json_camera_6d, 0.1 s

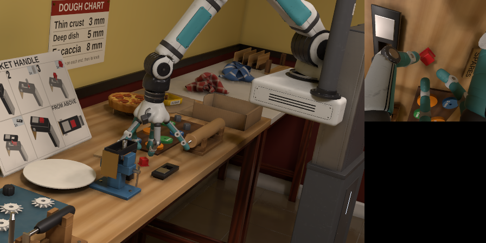R -105 79 1689, -15 94 30, -43 -33 84, 41, tips 0 -29 147, 113 -37 129, 17 23 147, -17 23 147, -112 -37 129. Base. Camera 640, 14 -95 -29
{"arm": {"position": [-0.105, 0.079, 1.689], "rotation": [-0.890, 0.003, -0.456, -0.431, -0.330, 0.840], "gripper": 0.041, "thumb": [0.000, -0.029, 0.147], "index": [0.113, -0.037, 0.129], "middle": [0.017, 0.023, 0.147], "ring": [-0.017, 0.023, 0.147], "little": [-0.112, -0.037, 0.129]}, "base": [0.000, 0.000, 0.000]}

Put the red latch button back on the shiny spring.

{"arm": {"position": [-0.113, 0.101, 1.696], "rotation": [-0.874, 0.018, -0.486, -0.464, -0.330, 0.822], "gripper": 0.041, "thumb": [0.000, -0.028, 0.147], "index": [0.113, -0.036, 0.129], "middle": [0.017, 0.023, 0.147], "ring": [-0.017, 0.023, 0.147], "little": [-0.113, -0.037, 0.129]}, "base": [0.000, 0.000, 0.000]}
